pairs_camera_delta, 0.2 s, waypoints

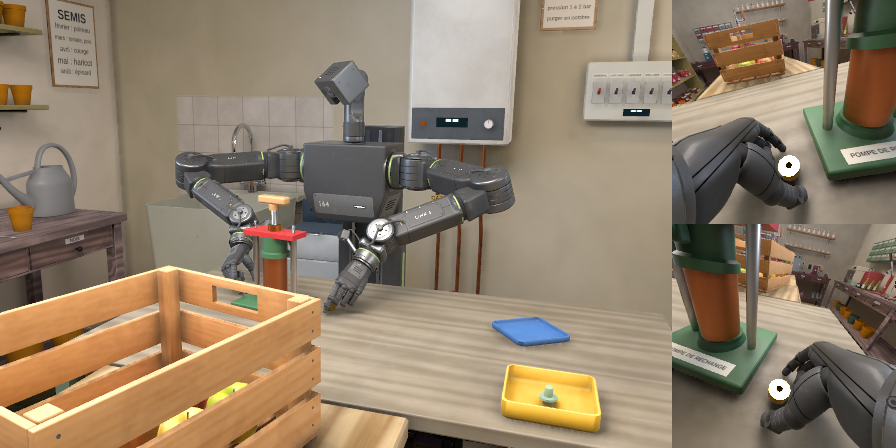R -221 159 1479, 40 91 -11, -56 14 -82, 34, tips 12 7 105, 12 70 106, 5 37 62, -9 34 55, -18 33 50. L -13 185 1357, -49 82 28, 26 -17 95, 33, tips 13 -7 105, 13 -70 105, 5 -36 62, -8 -33 55, -17 -33 50. Base. Camera 1302, 1 -98 -20

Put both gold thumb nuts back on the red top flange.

R: position x=+0 y=+0 z=+0 grip=-4 thumb thumb_x=+0 thumb_y=+3 thumb_z=+0 index index_x=+0 index_y=-4 index_z=+0 middle middle_x=+0 middle_y=+0 middle_z=+0 ring ring_x=+0 ring_y=+0 ring_z=+0 little little_x=+0 little_y=+0 little_z=+0 | L: position x=+0 y=+0 z=+0 rotation rx=+0.0 ry=+0.2 rz=+0.0 grip=-5 thumb thumb_x=+0 thumb_y=-4 thumb_z=+0 index index_x=+0 index_y=+5 index_z=+0 middle middle_x=+0 middle_y=+0 middle_z=+0 little little_x=+0 little_y=+0 little_z=+0
